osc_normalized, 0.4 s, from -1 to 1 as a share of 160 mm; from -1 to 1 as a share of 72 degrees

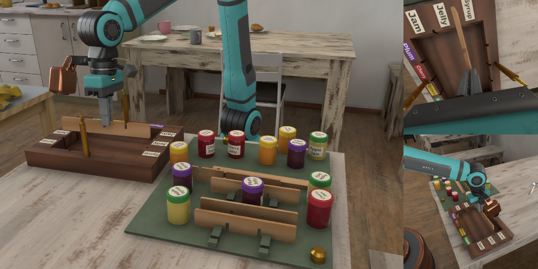R 710 -129 108, 11 3 -99, 98 18 11, 3. Camera 1388 471 467, -82 -40 -42, -44 90 -1

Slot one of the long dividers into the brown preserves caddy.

[0.005, -0.008, -0.067, 0.000, -0.002, -0.001, 1.00]
